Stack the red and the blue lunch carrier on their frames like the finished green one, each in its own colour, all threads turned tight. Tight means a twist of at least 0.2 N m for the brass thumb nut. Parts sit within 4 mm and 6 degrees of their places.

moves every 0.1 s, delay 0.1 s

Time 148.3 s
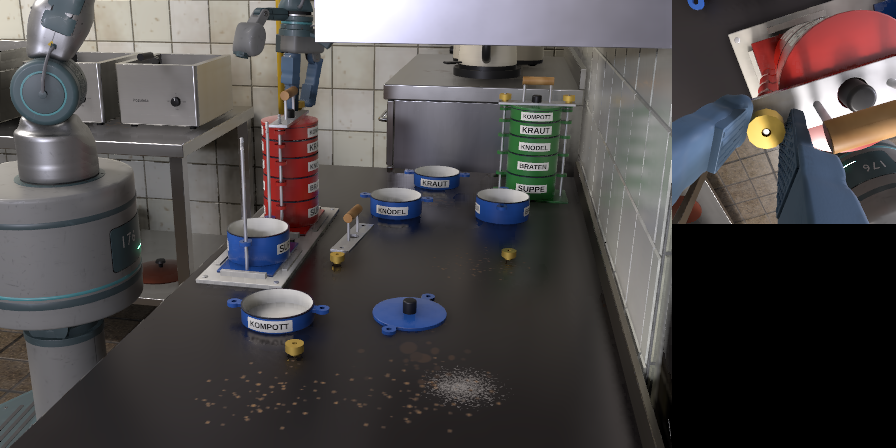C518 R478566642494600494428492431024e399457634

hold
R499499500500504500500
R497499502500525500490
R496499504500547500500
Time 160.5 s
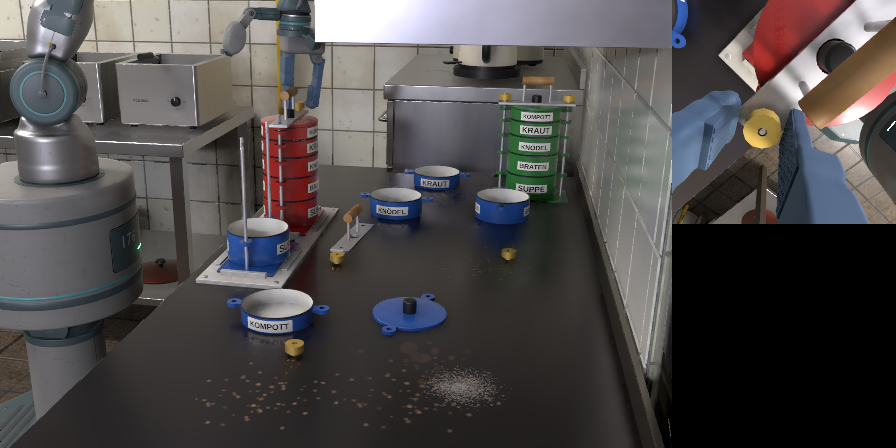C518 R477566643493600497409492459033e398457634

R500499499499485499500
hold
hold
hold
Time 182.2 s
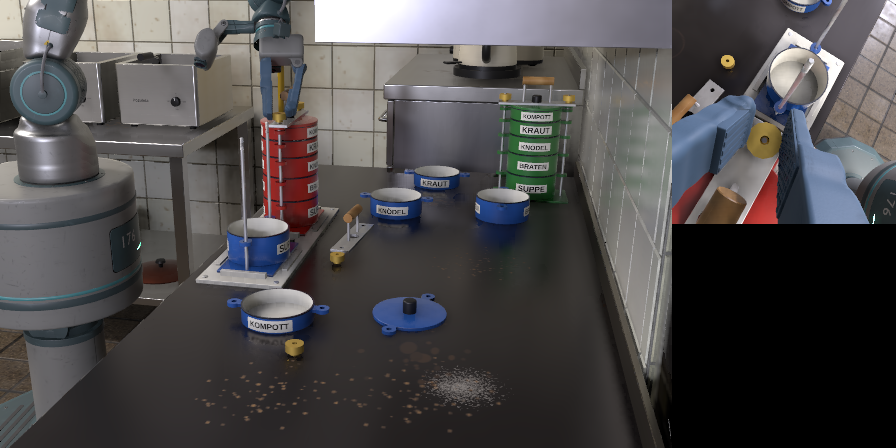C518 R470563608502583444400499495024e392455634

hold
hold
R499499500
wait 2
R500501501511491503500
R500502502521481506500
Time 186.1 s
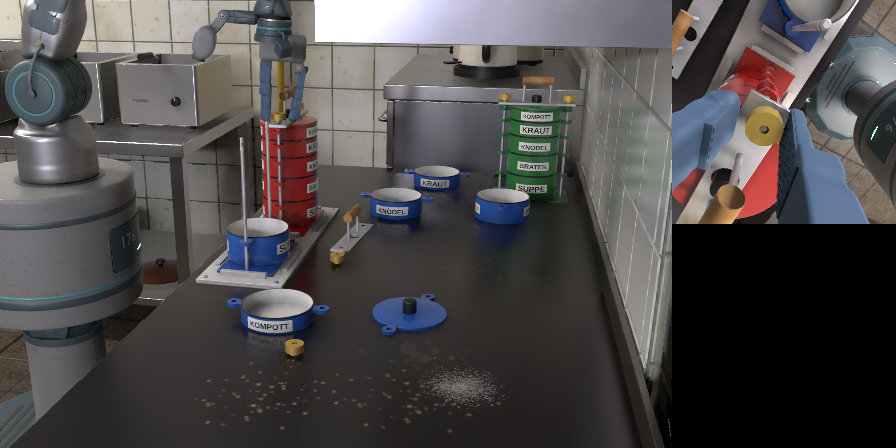C518 R469566611492600499401492486034e392455625

R502499496499462500500
hold
R500499500500498499500
hold
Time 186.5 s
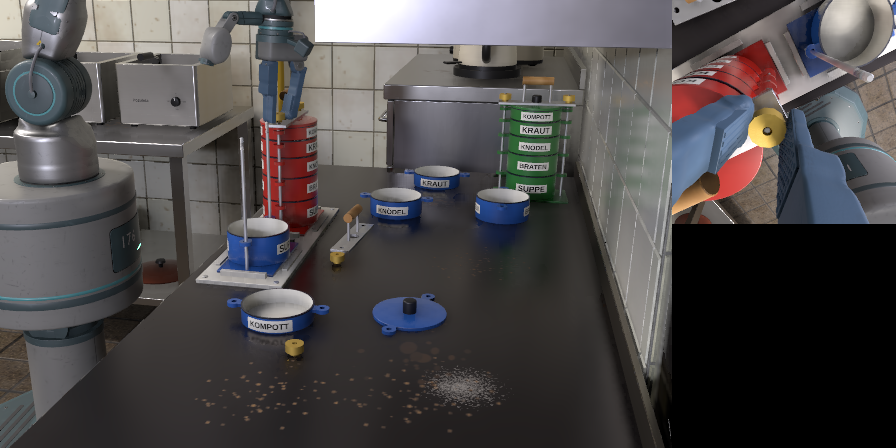C518 R470566610493600496417492445024e392455625

hold
R499499501500505500491
R498499503500525500500
R497499505500547500500
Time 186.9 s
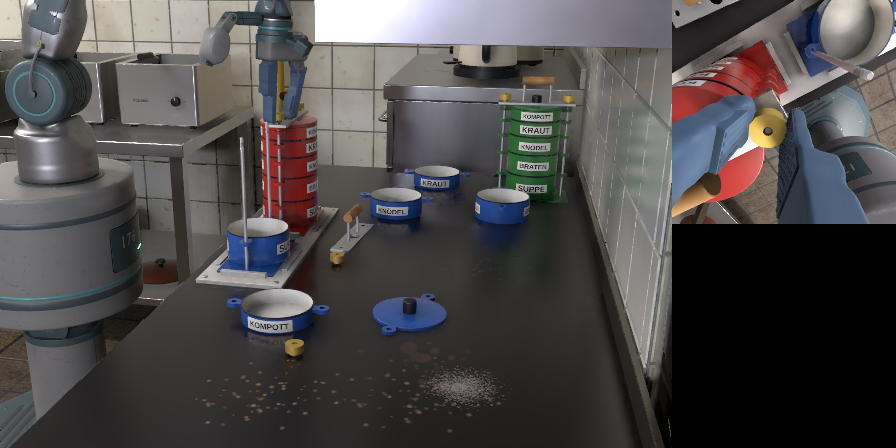C518 R470566610493600496414492449023e392455625

R498499507500560500500
R499499507500562500500
R500499507500562500500
R501499507501562500500
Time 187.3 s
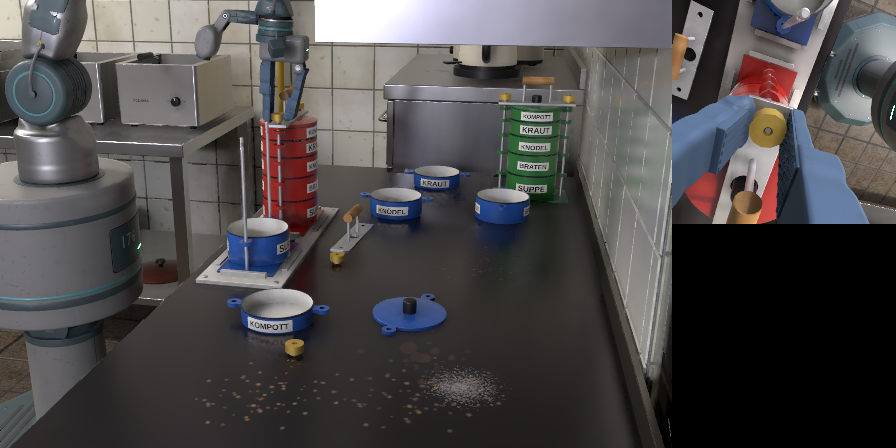C518 R469566613493600501405493530023e392455625

R503499506501563500500
R503499505501559500510
R502499504500538500500
R499499503500511500500
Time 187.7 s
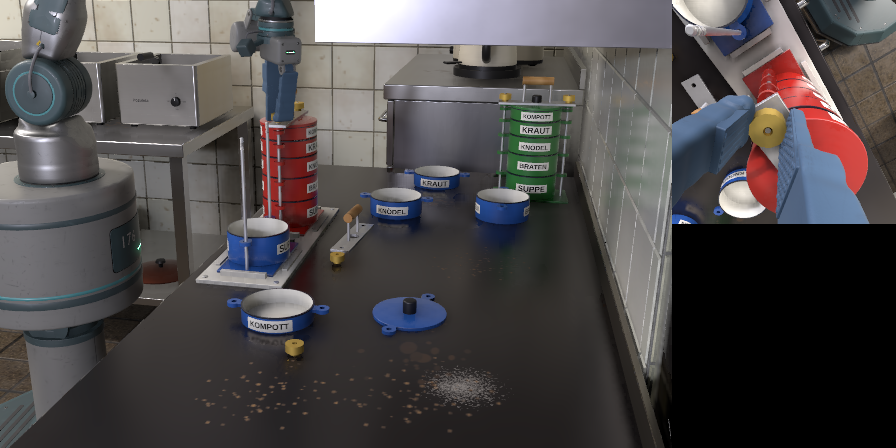C518 R471566615496600506459493591023e392455624

R496499501501477499500
R494499497501452500500
R493498494500439500500
R495499493500437500500
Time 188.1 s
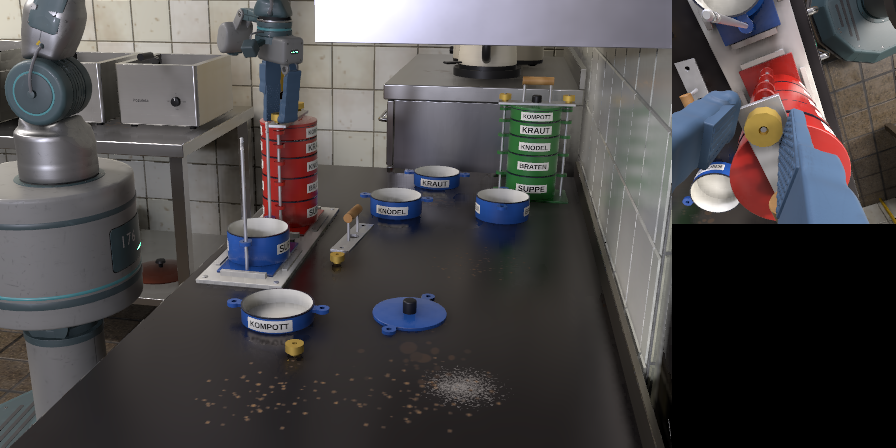C518 R470566614494600504428493569033e392455625

R496499493500437500500
R498499492500438500500
R500499493499438500500
R502499494499442500485
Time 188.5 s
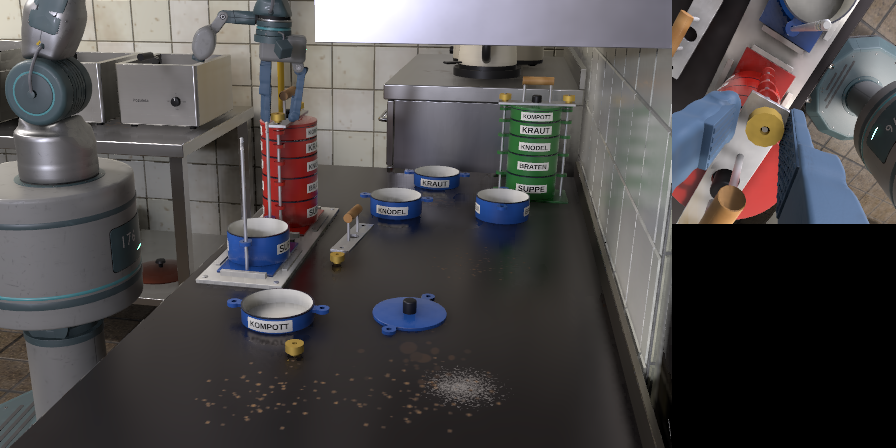C518 R469566611493600499401492486033e392455625

R502499496500462500500
R501499498500485500500
hold
R499498500499505500500
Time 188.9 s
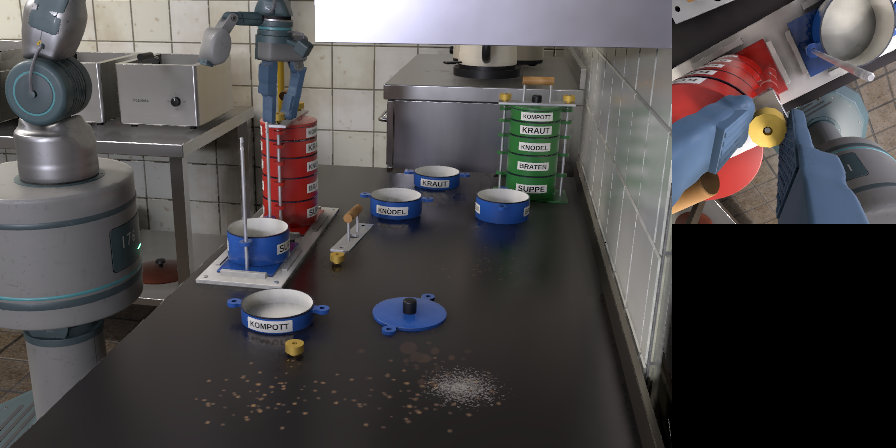C518 R470566610493600496417492444023e392455625

R498498502500525500500
R498498505500548499492
R498498506500560500500
R499498507500563500500
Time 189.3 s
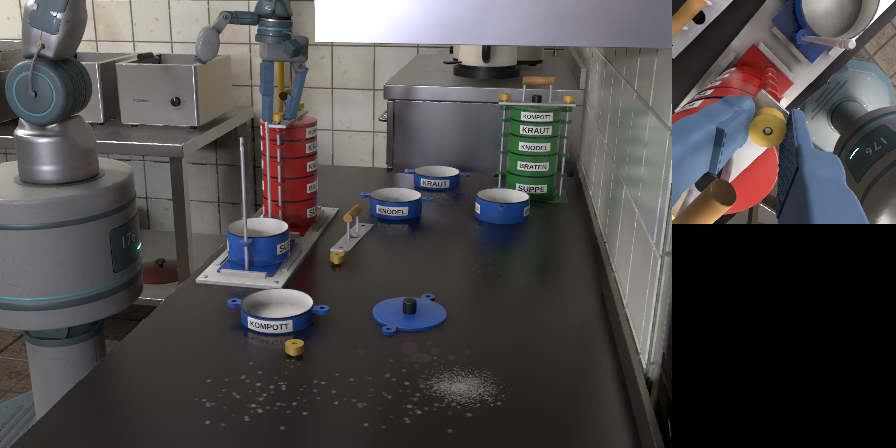C518 R469566611493600498401493486023e392455625

R501498507500562500500
R502498506500562500500
R503498505501562500500
R503498505501559500510
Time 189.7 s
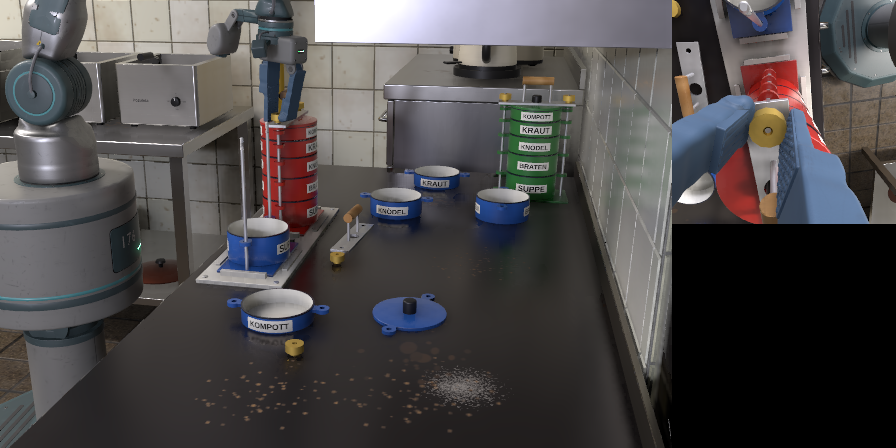C518 R470566614494600504427493568023e392455625

R501498504500538500500
R499498503500511500500
R496499500501477499500
R494499497501452500500
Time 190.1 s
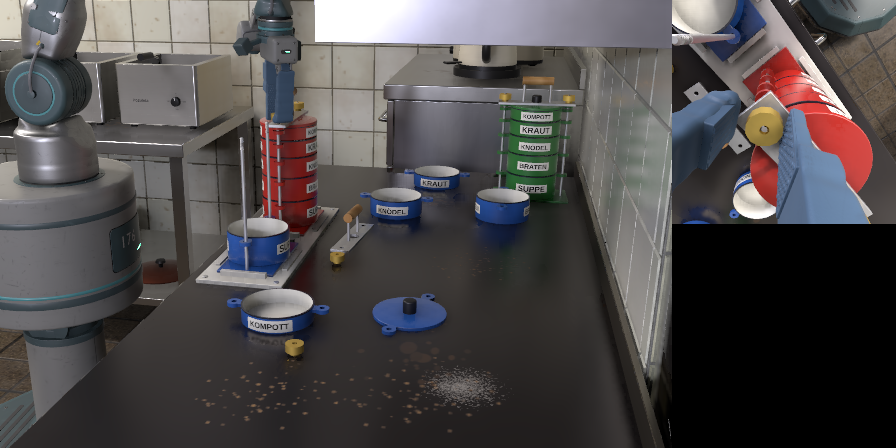C518 R471566615496600505459494591033e391455625

R493499495500440500500
R495499494500438500500
R496499492500437500500
R498499492500437500500
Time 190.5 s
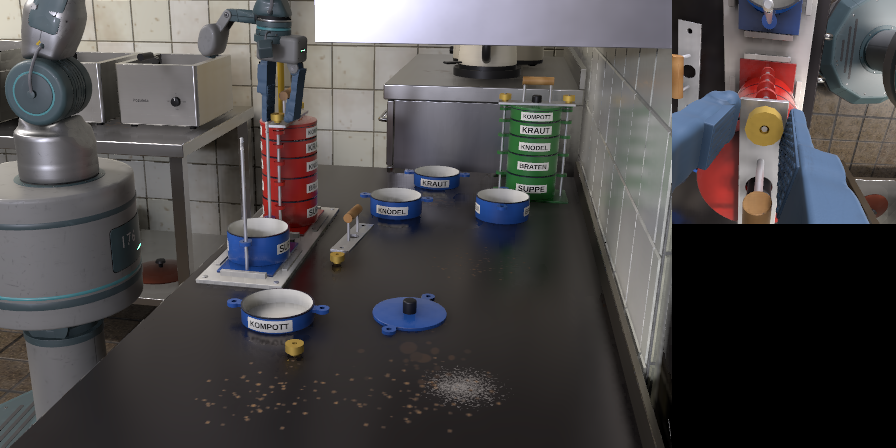C518 R469566613493600502405493531033e392455625

R500499493499437500500
R502499494499442500485
R502499496499463500500
R501499498500485500500
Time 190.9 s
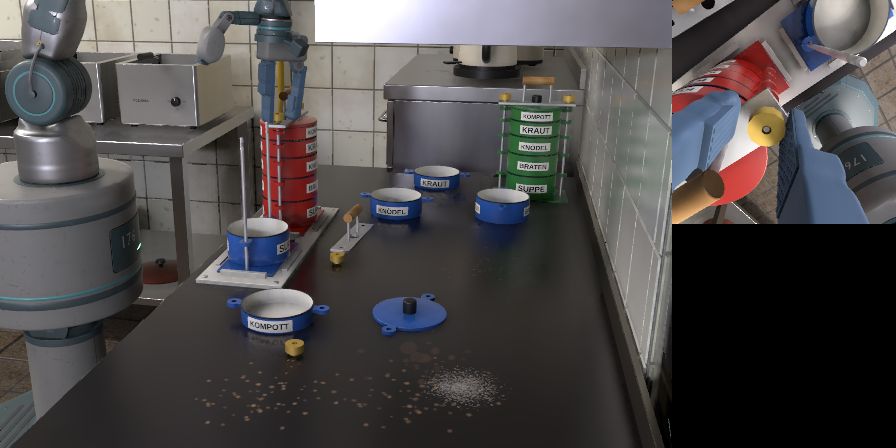C518 R469566610493600496414492449033e392455625

hold
hold
hold
R499499501500505500500
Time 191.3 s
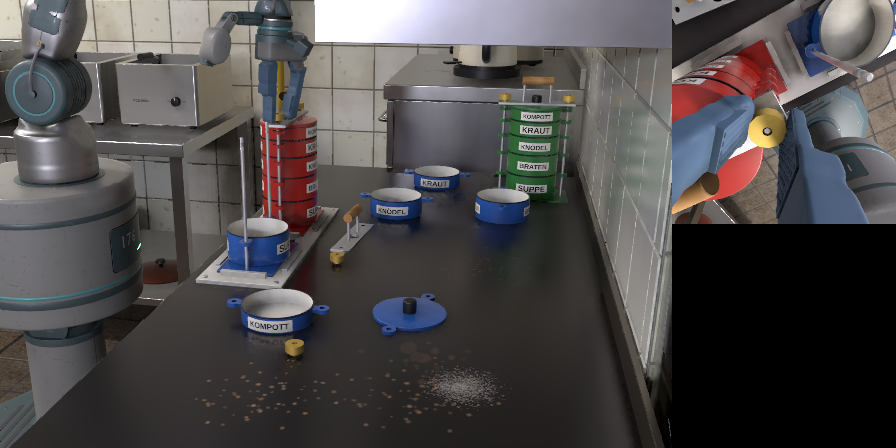C518 R469566610493600496417492445024e392455625

R498499503500525500490
R497499505499547500500
R498499507500560500500
R499499507500562500500
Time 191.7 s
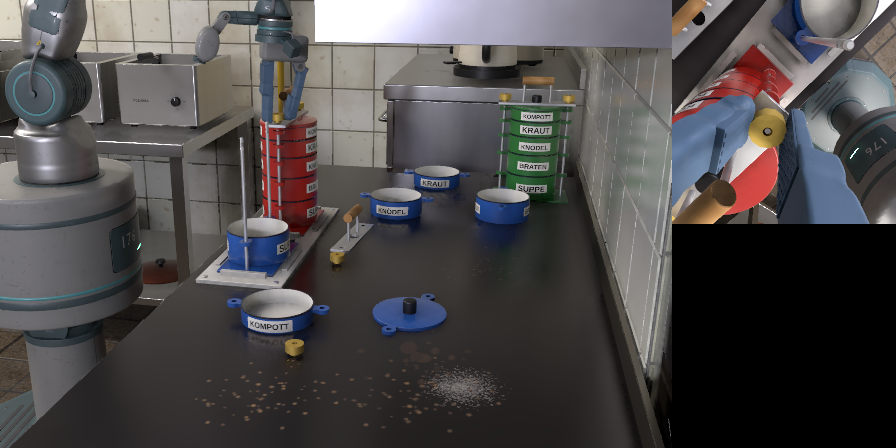C518 R469566611493600498401492486023e392455625

R501499507501562500500
R502499507500562500500
R503498506500562500500
R504498505501558500510
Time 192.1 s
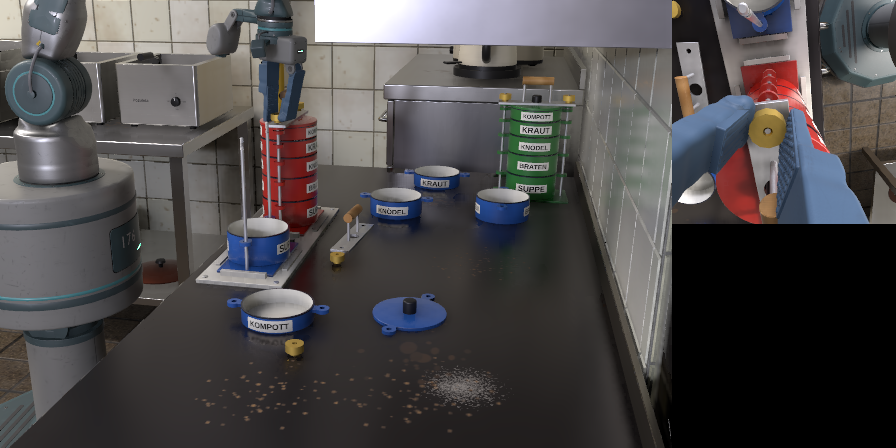C518 R470566614494600503427493568023e392455625

R502498504501538499500
R500498504
R498499503501502500500
R499499501
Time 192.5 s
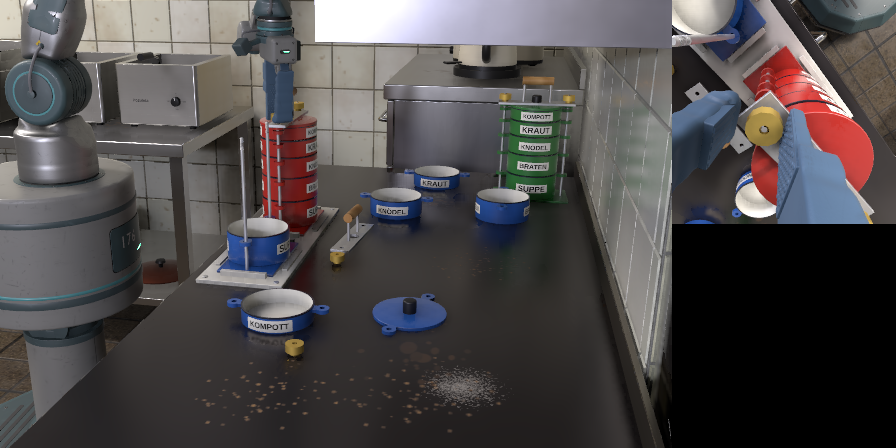C518 R471566615497600506463494593033e391455625

R499499499500500500500
hold
hold
hold
R496499498500475500500
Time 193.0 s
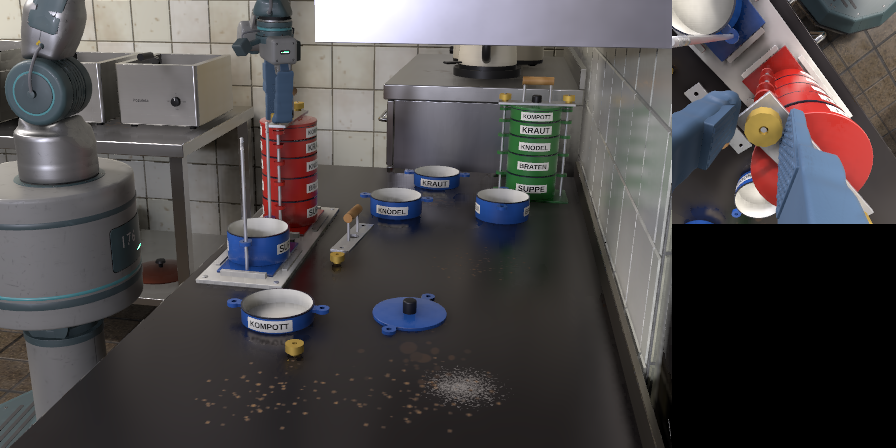C518 R471566615497600506464493593033e391455625

R494499496500450500500
R493499494500438500500
R494499493500438500500
R496499492500438500500
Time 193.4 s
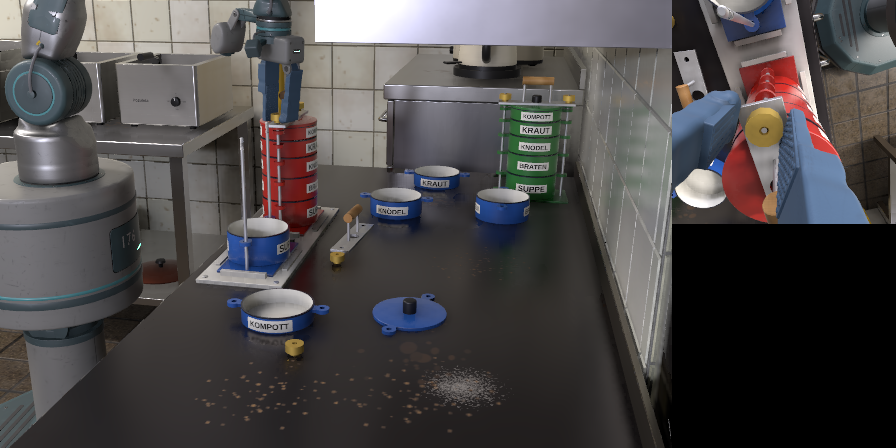C518 R469566614494600504420493560033e391455625

R498499492500438500500
R500499492499437500500
R502499494499441500485
R503499496499462500500
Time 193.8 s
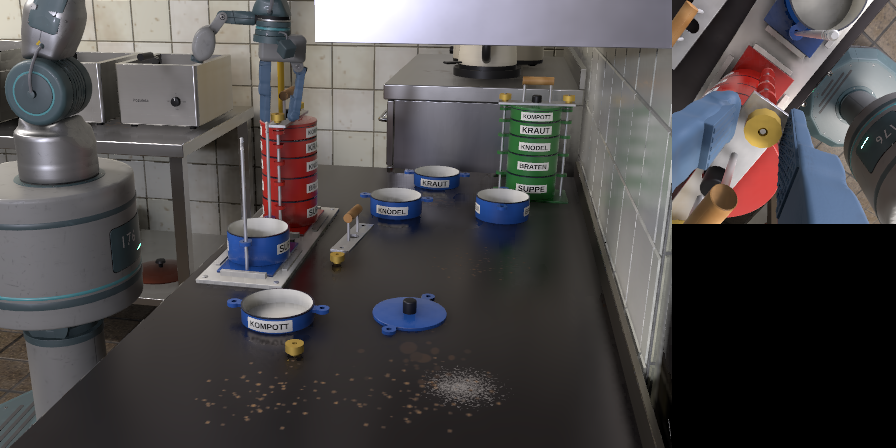C518 R468566611493600498403493475033e391455625

R502499499500490500500
R499499502500523500500
R497499505500548500500
R498499507499560500500
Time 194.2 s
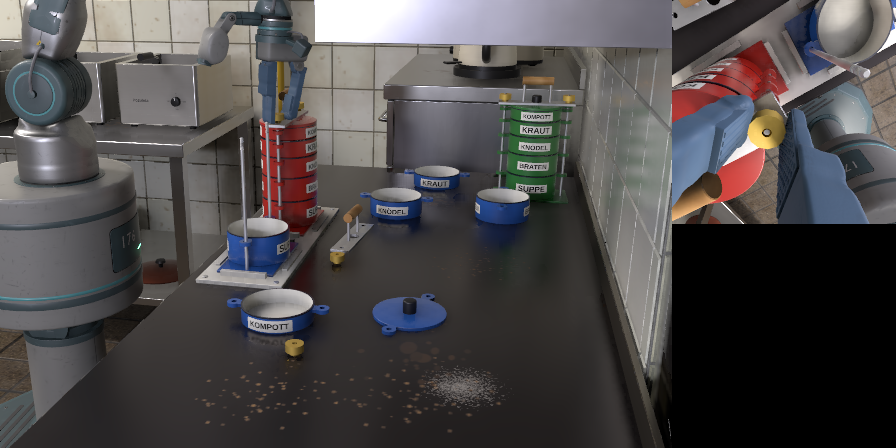C518 R469566610493600497411492456024e392455625

R499499507500563500490
R501499507500563500500
R502499507501562500500
R504498506500562500500
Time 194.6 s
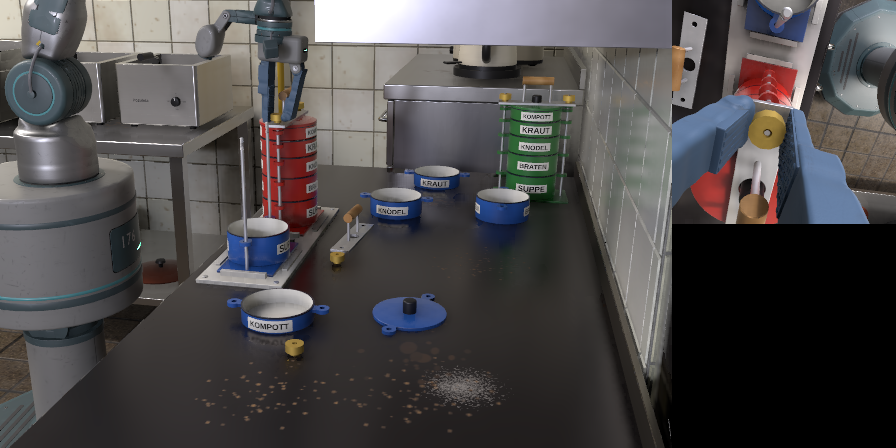C518 R469566613493600502409493540023e392455625

R505498505500558500510
R503498504501538499500
R500498503501511499500
R495499500500478500500
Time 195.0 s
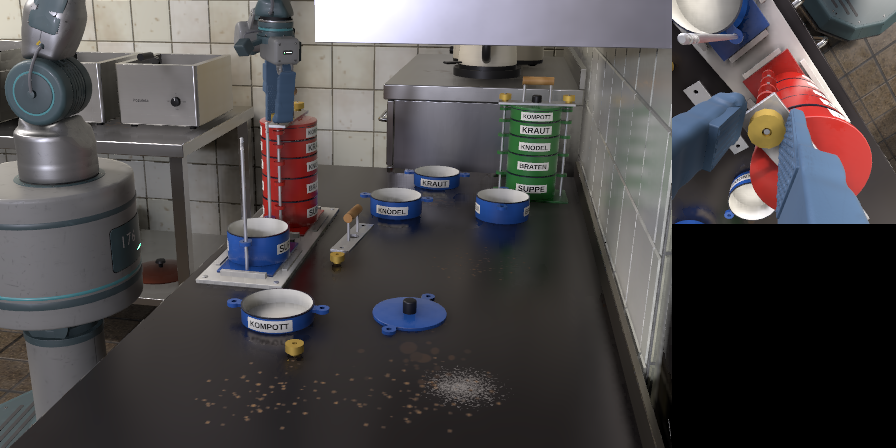C518 R471566615496600506462493592033e392455624

R493499497500452500500
R493499495500439500500
R495499493500437500500
R497499492500437500500
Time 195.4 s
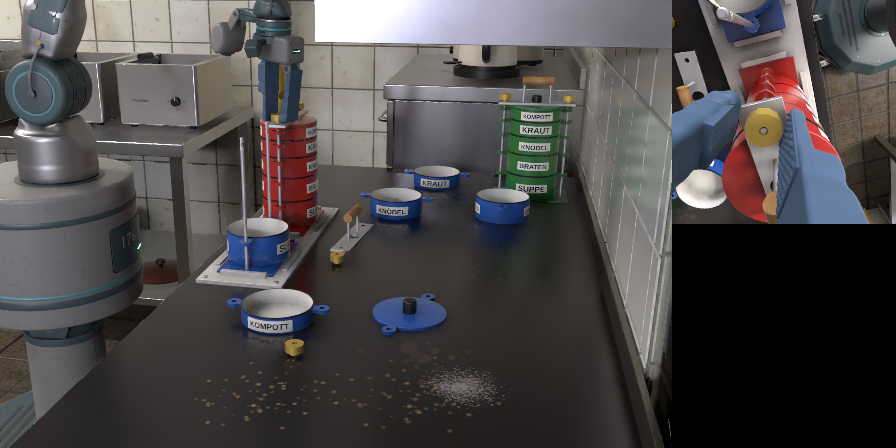C518 R469566614494600504420493560033e391455625

R498499492500438500500
R500499492500438500500
R502499494499442500485
R502499496499462500500
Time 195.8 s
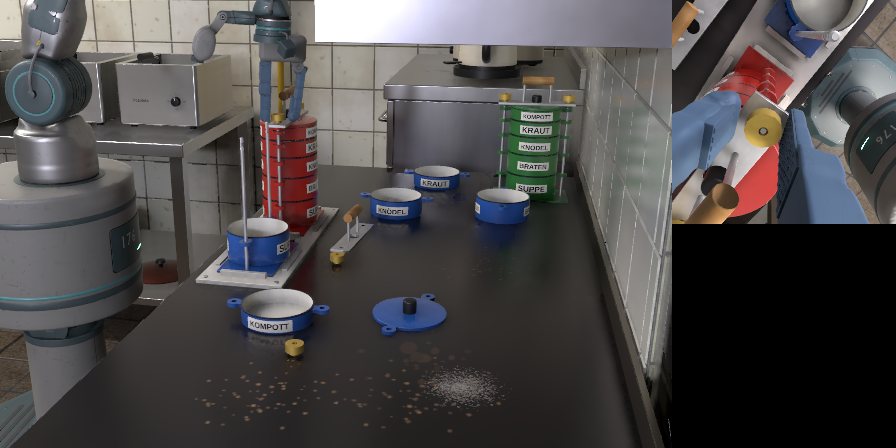C518 R469566611493600499403493476033e392455625

R501499499499485500500
hold
R499499500500500500500
hold
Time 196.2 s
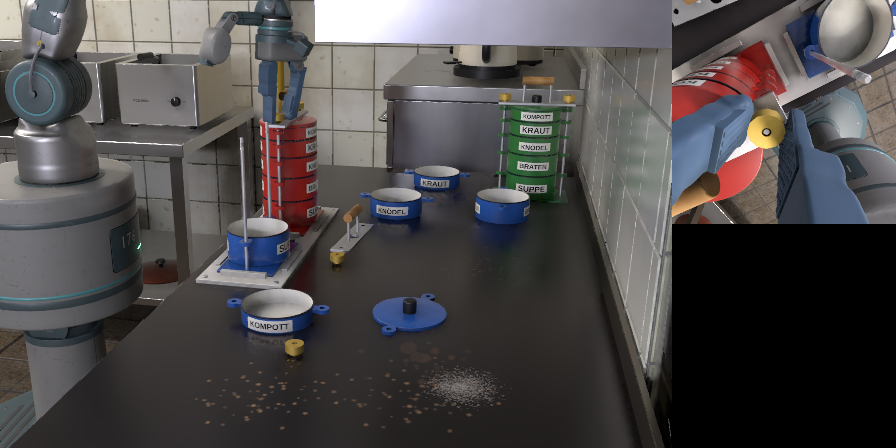C518 R470566610493600495417492445024e392455625

R498499501500504500500
R497499503500525500490
R497499505500548500500
R498499506500560500500
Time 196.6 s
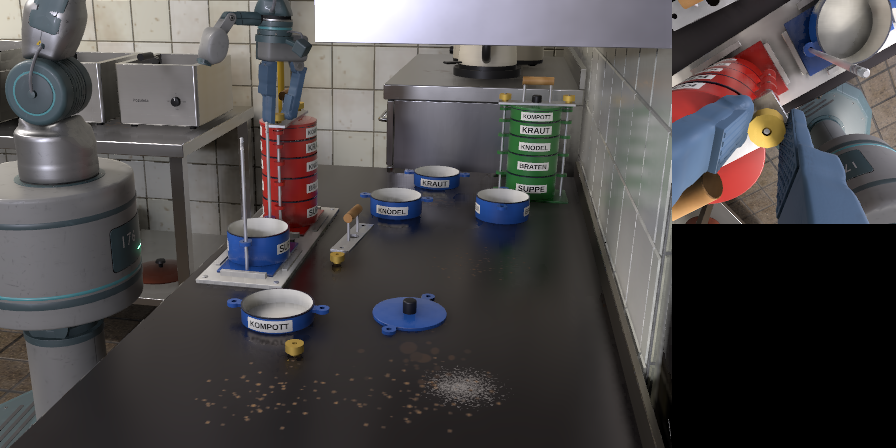C518 R469566610493600496410492456024e392455625

R499499506500562500500
R500499506500563500500
R501498506501563500500
R503498505501562500500
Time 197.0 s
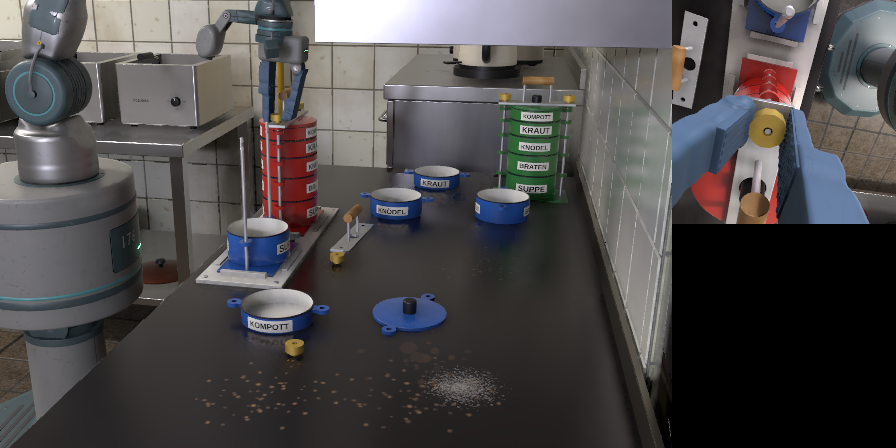C518 R469566613493600502409493540023e392455625

R503498504501558500510
R502498503500538500500
R499498502500511500500
R497499500500477500500
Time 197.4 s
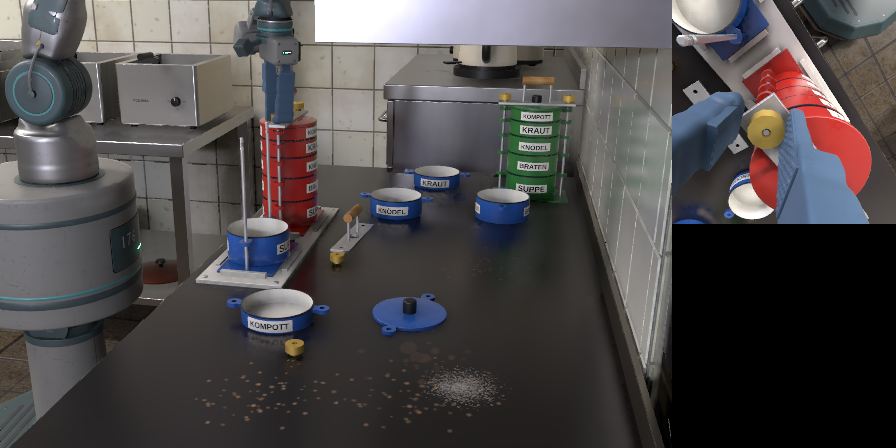C518 R471566615496600506462493592033e391455624

R494499498501452500500
R493499495501440500500
R494499493500438500500
R496499492500437500500
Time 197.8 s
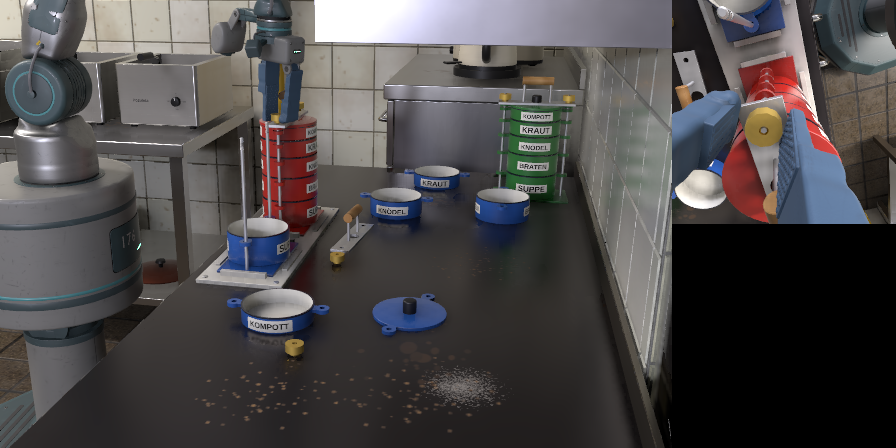C518 R469566614494600504420492560033e392455624

R498499493500437500500
R501499492500438500500
R502499494499442500485
R502499496499462500500
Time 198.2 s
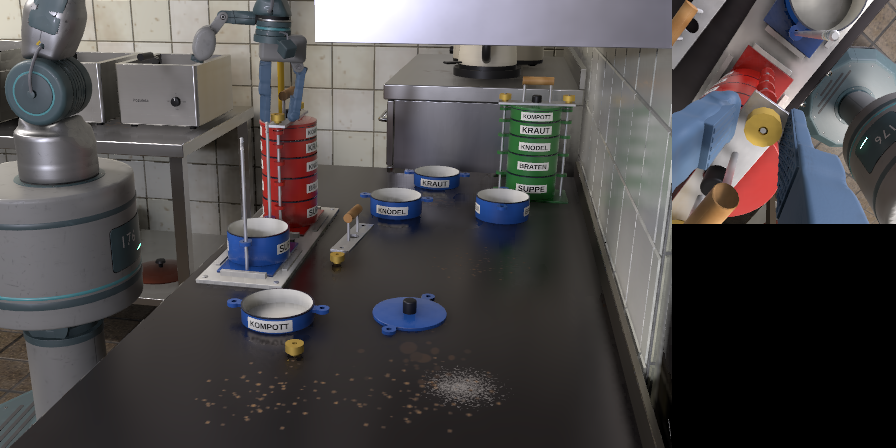C518 R469566611492600498403492475033e392455625

hold
R499499499500498500500
R498498500500505499500
R497498502500526499500
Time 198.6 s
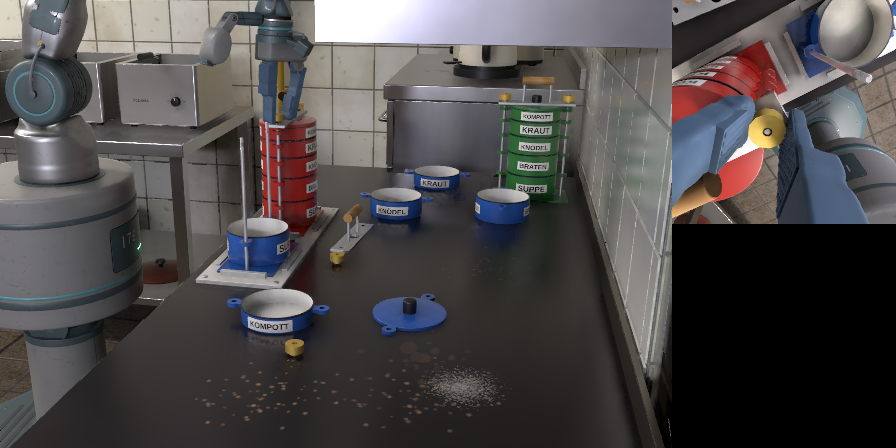C518 R470566610493600495417492444023e392455625

R497498505500548500490
R497498506500561500500
R499498507500563500500
R500498507501563500500
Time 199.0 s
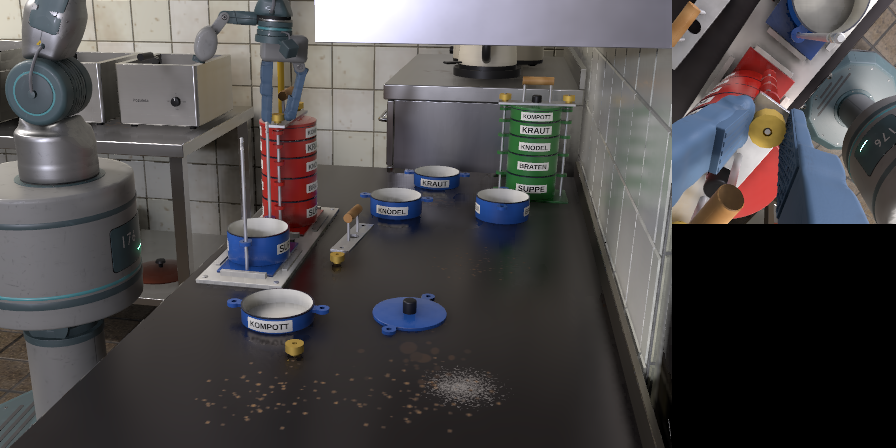C518 R469566611493600499400493496023e392455625

R502498506501563500500
R503498505501563500500
R504498504500558500510
R502498503500537500500
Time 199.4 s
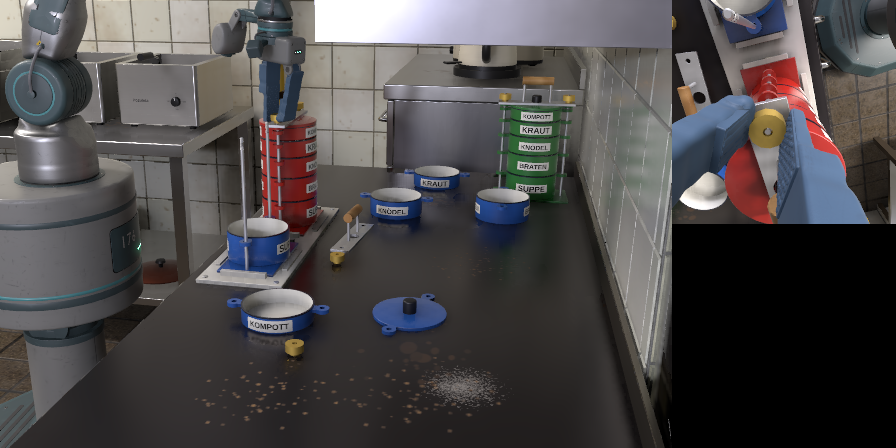C518 R470566614495600505435493576023e392455624

R499498503501511499500
R496499500501478499500
R494499497500452500500
R494499495500439500500
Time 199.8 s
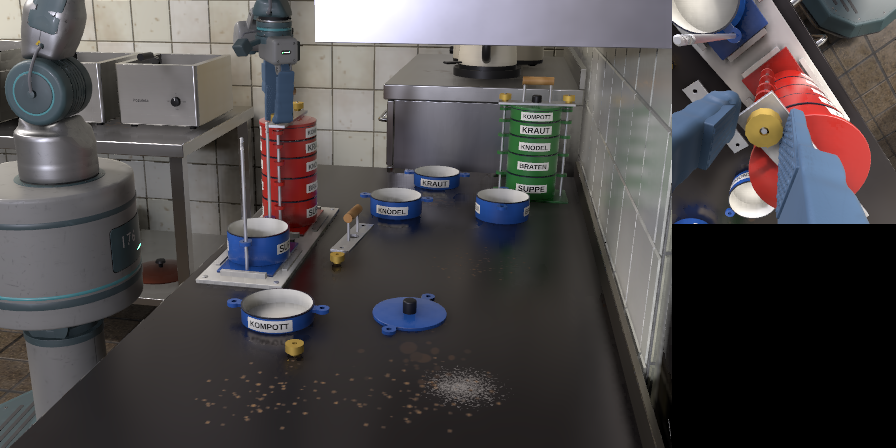C518 R470566615496600506452493588033e391455625

R495499494500438500500
R496499492500438500500
R498499492499437500500
R500499492499437500500
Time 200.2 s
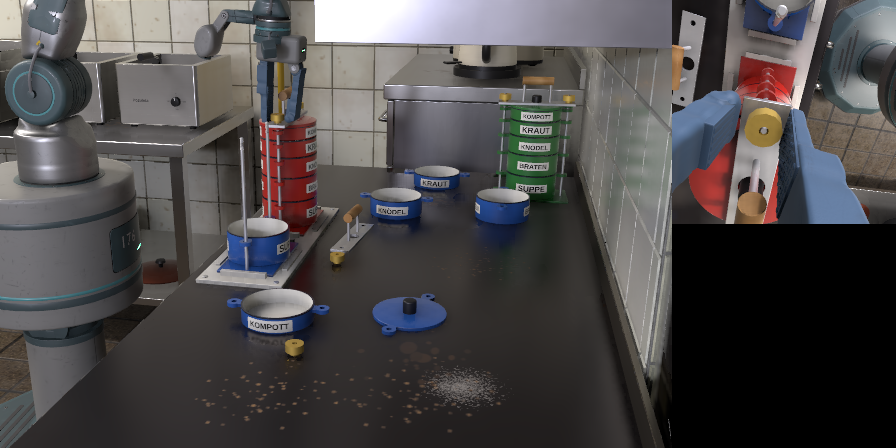C518 R468566612493600501402493520033e391455625

R502499494500442500485
R502499496500463500500
R501499499499485500500
hold
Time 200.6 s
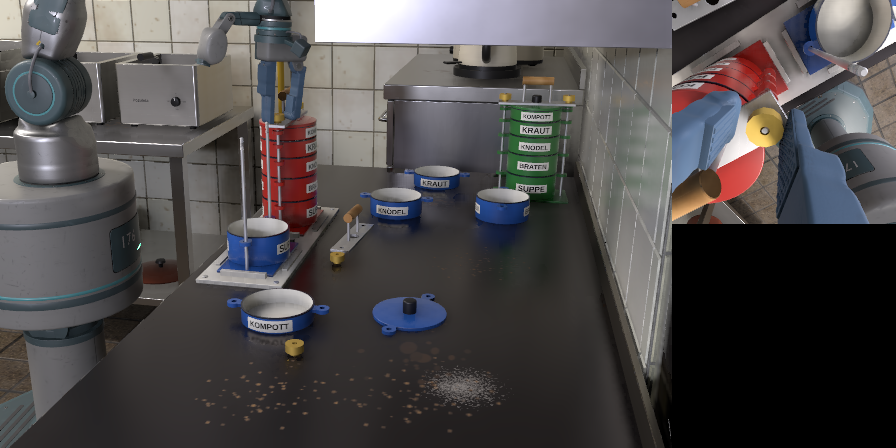C518 R469566610493600497414493449033e392455625

hold
hold
R498498500500505500500
R497498502500525500492
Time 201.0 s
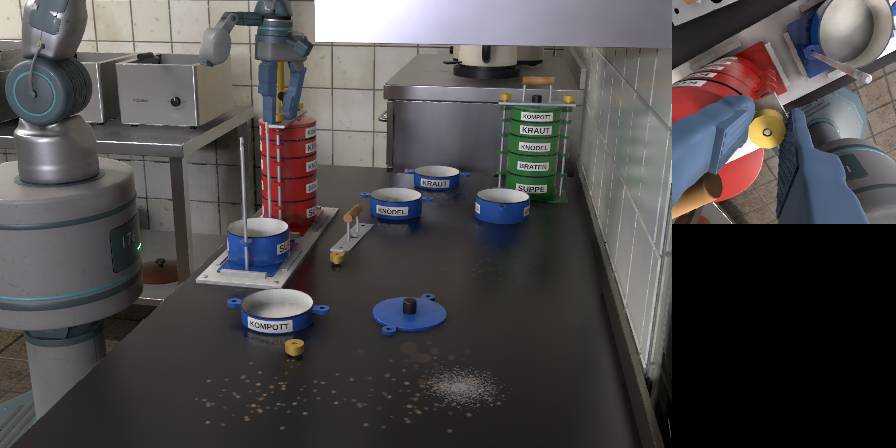C518 R470566610494600495417492444023e392455625

R496498505500548500500
R497498506500561500500
R499498507501563500500
R500498507501563500500
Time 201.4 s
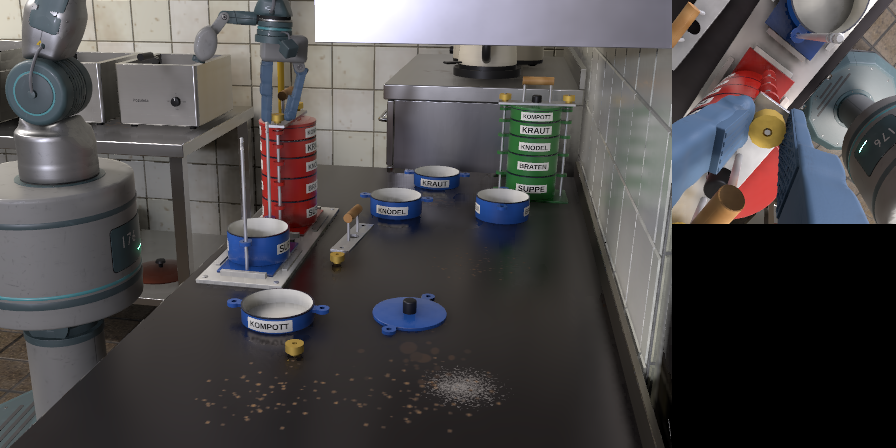C518 R469566611492600499400492496023e392455625

R502498506500563500500
R503498505500563500500
R504498505500559499510
R502498504501538499500
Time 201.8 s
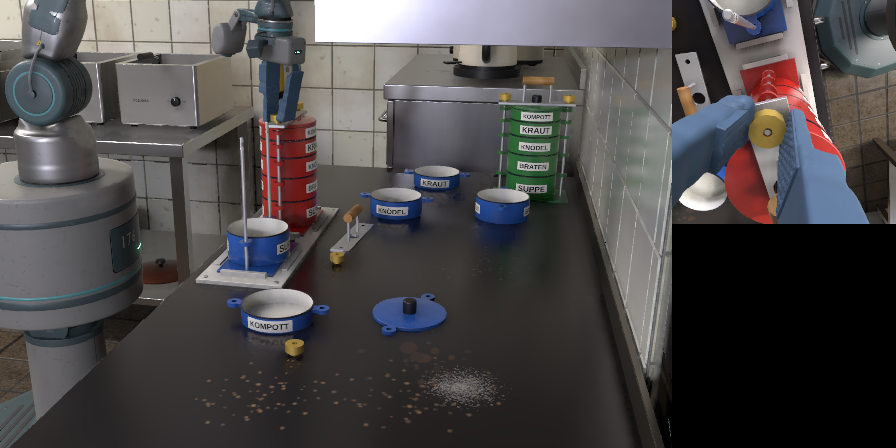C518 R470566614494600504435493576023e392455624

R500498503
R499498502500502500500
hold
hold
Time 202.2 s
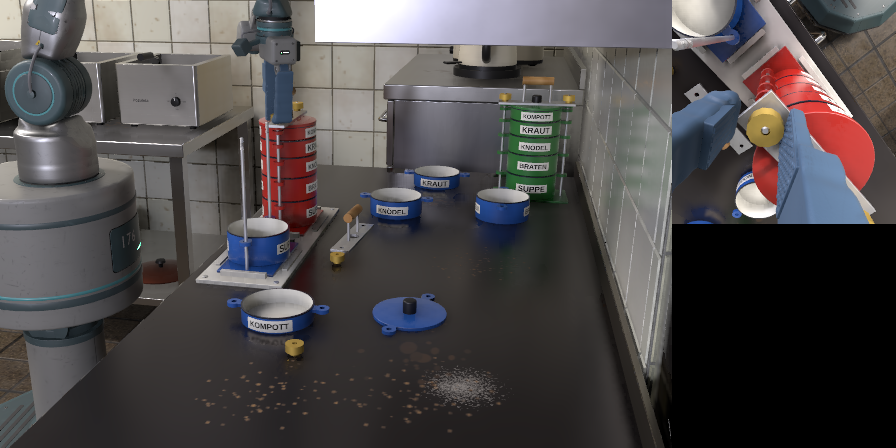C518 R471566615497600506464493593033e391455625

hold
hold
hold
R496499498501475500500
R493499496501450500500
